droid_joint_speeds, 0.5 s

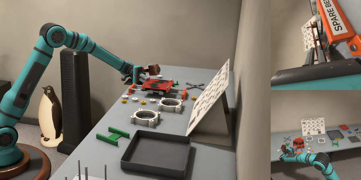R joints -21 28 96 -86 92 34, 880 77 61, 30 -95 -3, -1 3 -100, 12. Base. Camera 358 -1676 687, 24 91 -35, 97 -24 2

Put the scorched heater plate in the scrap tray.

[0.00, 0.00, 0.00, 0.00, 0.00, 0.00, 1.00, 0.000, 0.000, 0.000]
